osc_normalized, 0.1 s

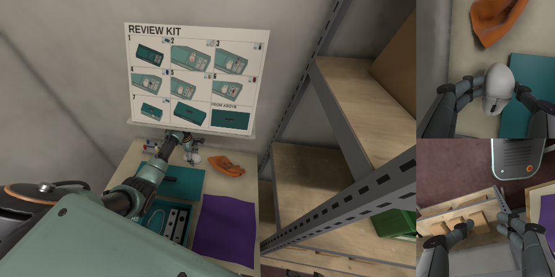R 220 -260 879, 18 -5 -98, 4 100 -4, 39, tips 0 -29 146, 12 27 147, -12 27 147. L 558 284 869, 12 -15 -98, -96 -28 -7, 47, tips 0 55 146, 12 -8 143, -12 -9 143. Base. Head 22 50. Camera 124 29 1596, 60 24 -77, 37 -93 0

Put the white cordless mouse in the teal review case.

[0.000, 0.000, 0.000, 0.000, 0.000, 0.000, 0.38, 0.000, 0.000, 0.000, 0.000, 0.000, 0.000, 0.000, 0.000, 0.000, -0.100, -0.002, 0.043, -0.015, -0.095, -0.127, 0.50, 0.000, 0.000, 0.000, 0.000, 0.000, 0.000, 0.000, 0.000, 0.000, 0.000, 0.000, 0.000, 0.000, 0.000]
